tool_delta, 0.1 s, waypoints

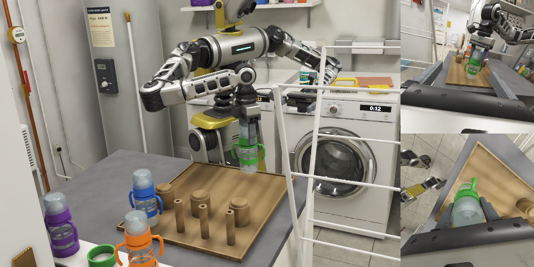R 115 501 1249, 0 100 0, 31 0 -95, 57. L 292 459 1400, -57 1 -82, -82 0 57, 110. Base. Camera 655, -3 36 93, 100 8 0

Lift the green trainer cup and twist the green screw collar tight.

R562476462501500468490 L500499500500500500500 B500500500
